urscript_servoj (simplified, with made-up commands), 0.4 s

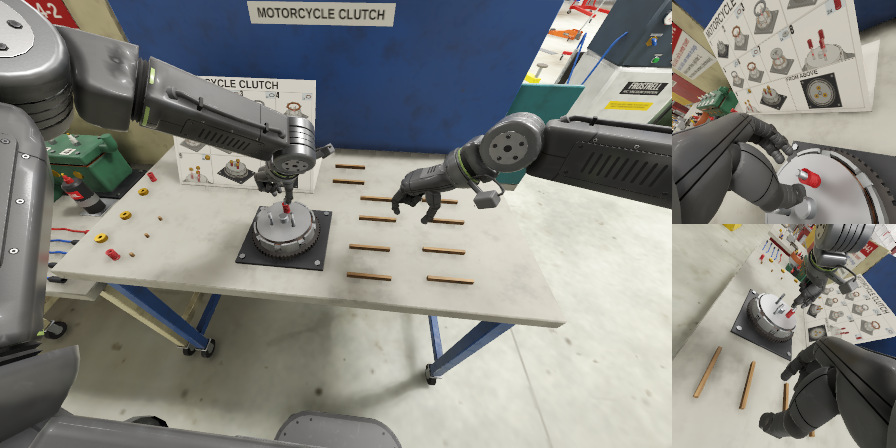R joints 109 50 -108 109 110 -46 -17, 488 -103 152, 1 0 -100, 34 94 1, 27, tips 13 12 105, 12 66 105, 5 37 62, -8 34 55, -18 33 50. L joints 123 22 -137 102 82 -73 124, 557 178 115, 0 0 -100, -64 -77 0, 32, tips 13 -17 104, 20 -62 105, 5 -61 105, -8 -34 55, -18 -32 50. Torso joints 691. Base. Camera 133 7 509, 66 7 -75, 10 -99 0
right: servoj([1.8947, 0.8666, -1.8858, 1.9111, 1.9233, -0.8091, -0.3051])
right: rq_move(171)
right: set_thumb([0.013, 0.012, 0.105])
right: set_index([0.012, 0.066, 0.105])
right: set_middle([0.005, 0.037, 0.062])
right: set_ring([-0.008, 0.034, 0.055])
right: set_little([-0.018, 0.033, 0.050])
left: servoj([2.1542, 0.3874, -2.3874, 1.7731, 1.4329, -1.2690, 2.1630])
left: rq_move(155)
left: set_thumb([0.013, -0.017, 0.104])
left: set_index([0.020, -0.062, 0.105])
left: set_middle([0.005, -0.061, 0.105])
left: set_ring([-0.008, -0.034, 0.055])
left: set_little([-0.018, -0.032, 0.050])
set_torso([0.691])
set_base([0.000, 0.000, 0.0000])

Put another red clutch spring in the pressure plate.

right: servoj([1.8942, 0.8662, -1.8860, 1.9102, 1.9232, -0.8089, -0.3056])
right: rq_move(170)
right: set_thumb([0.012, 0.012, 0.105])
right: set_middle([0.004, 0.037, 0.062])
right: set_little([-0.018, 0.032, 0.050])
left: servoj([2.3019, 0.7200, -2.4987, 2.0015, 1.2522, -1.2113, 1.9965])
left: set_thumb([0.012, -0.017, 0.104])
left: set_index([0.021, -0.062, 0.105])
left: set_middle([0.005, -0.062, 0.105])
set_base([0.000, 0.000, 0.0004])
